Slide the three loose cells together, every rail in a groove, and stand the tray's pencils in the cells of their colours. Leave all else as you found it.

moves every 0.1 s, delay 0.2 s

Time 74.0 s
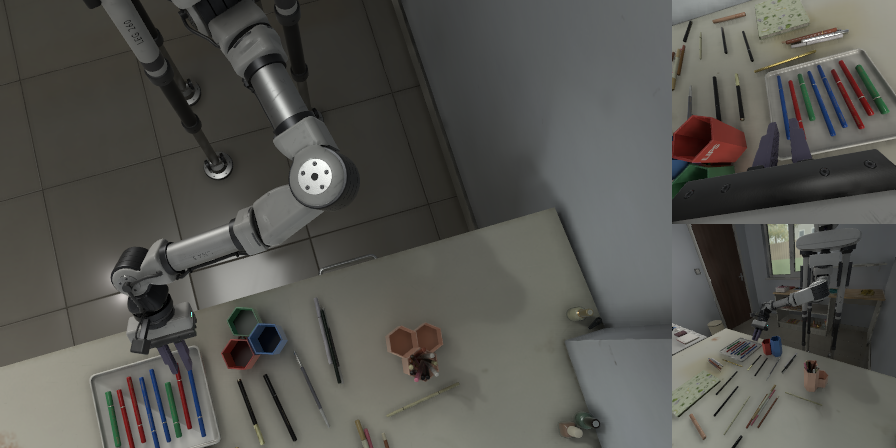C579 R425806238519569431403500474016e494735310

Re500497500
R500503499
R501507498
R502513496
R502518495
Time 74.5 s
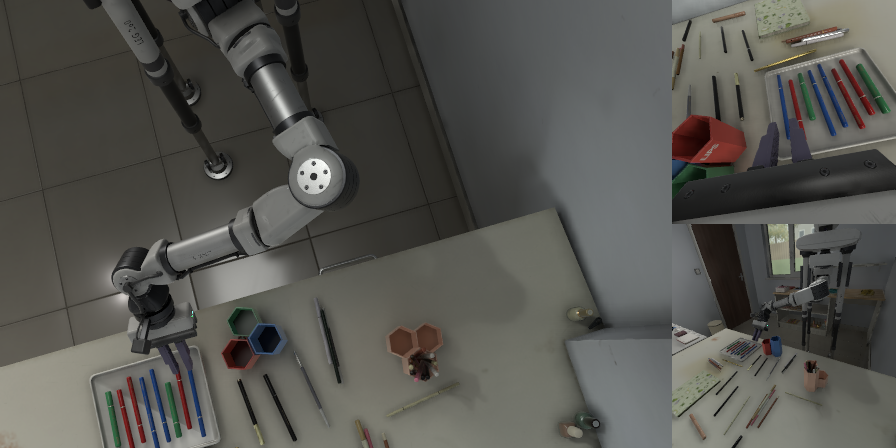C579 R425807238519570431403500474016e493735310

R502519496
R501518498
R500514499
R500509499
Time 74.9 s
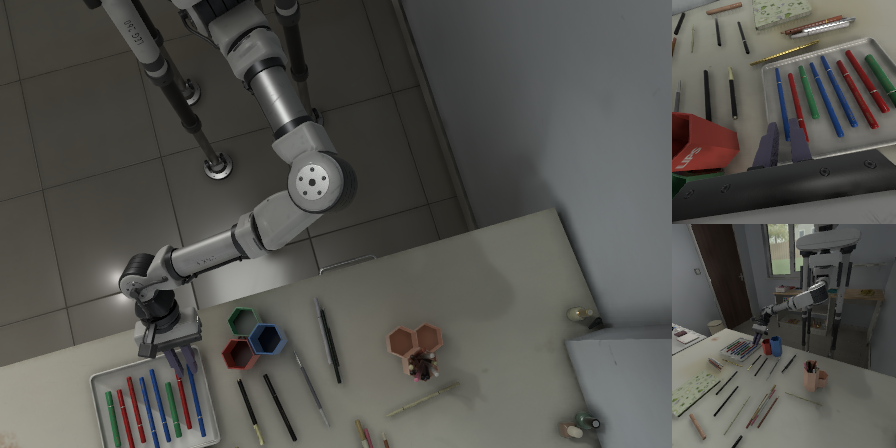C579 R426814236519570431403500474016e493740309

R500504500
hold
hold
R500500500500500500484
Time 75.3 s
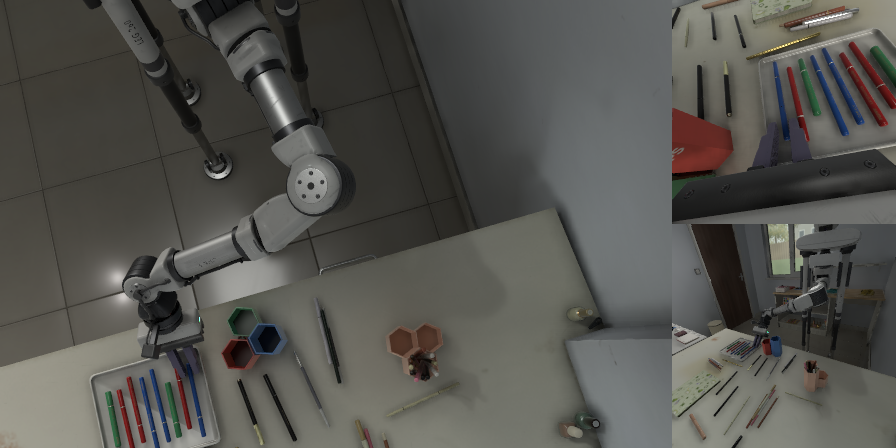C579 R426817236519570431403500474016e492741309

hold
hold
hold
hold
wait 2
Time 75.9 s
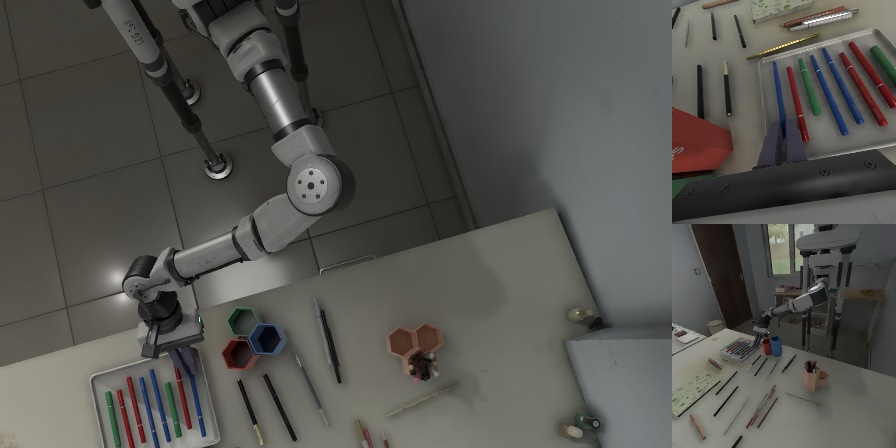C579 R426817236519570431403500474008e492741309

hold
R500495500500501500500
R501487500501503498500e501486500
R502473500502508493500
R504460501504514488500
R508449502506521480500
R511444503508528474500e505433515
